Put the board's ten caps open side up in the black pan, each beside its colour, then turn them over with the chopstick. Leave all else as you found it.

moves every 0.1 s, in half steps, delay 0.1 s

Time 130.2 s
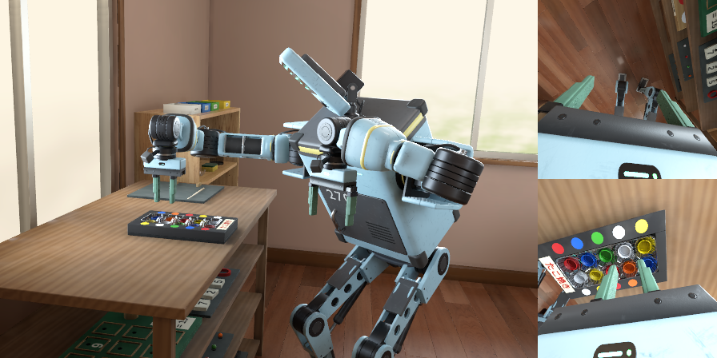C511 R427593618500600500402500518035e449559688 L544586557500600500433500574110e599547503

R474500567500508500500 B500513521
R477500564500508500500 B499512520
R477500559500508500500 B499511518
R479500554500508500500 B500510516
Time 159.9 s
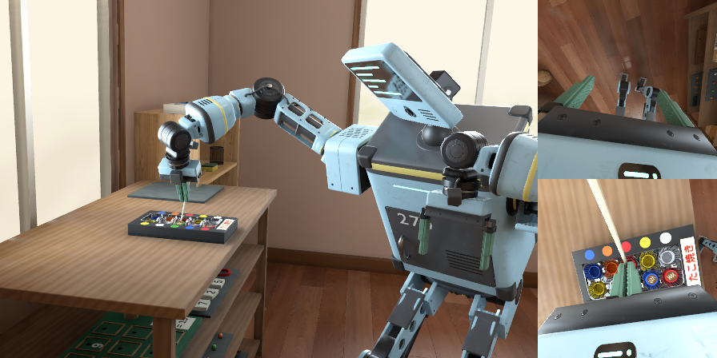C511 R441593624506591540599500485004e499517640 L594586492500600500424500565110e654547445

R495494504487500501500
R488484508481500502500
R468486512479500503500
R450494516482500504500
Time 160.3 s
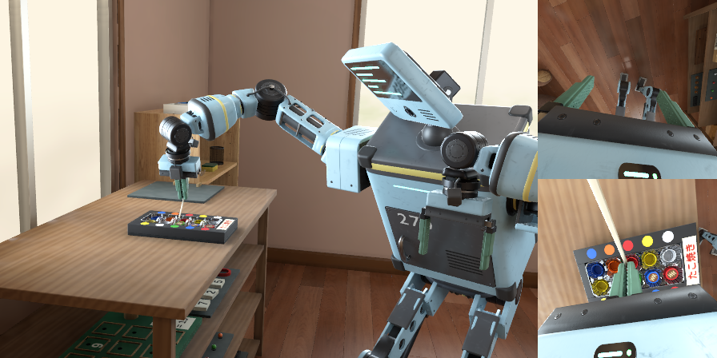C511 R438590625505596528599500485004e501519645 L594586492500600500424500565110e654547445

R452502515486500502500
R468502512490500502500
R486502509
hold
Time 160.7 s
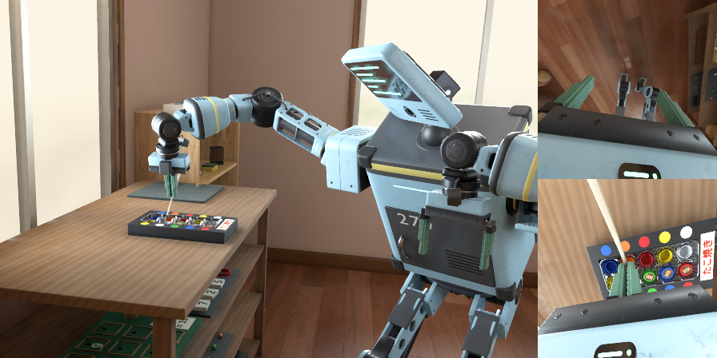C511 R430591628503598521599500485004e499524646 L594586492500600500424500565110e654547445

hold
hold
R510498498
R522498496502500499500
R537500494
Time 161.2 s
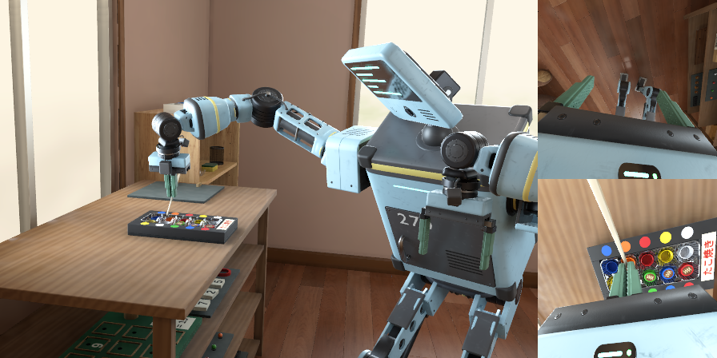C511 R432591628503598521599500485004e500523647 L594586492500600500424500565110e654547445

R545500492504500498500
R539500493
R529500496
R514500498
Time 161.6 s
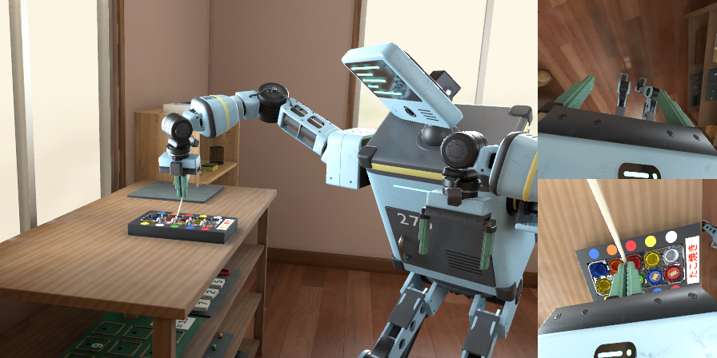C511 R440591627504597523599500485004e504520651 L594586492500600500424500565110e654547445

R506500499
hold
hold
R501502493511500499500
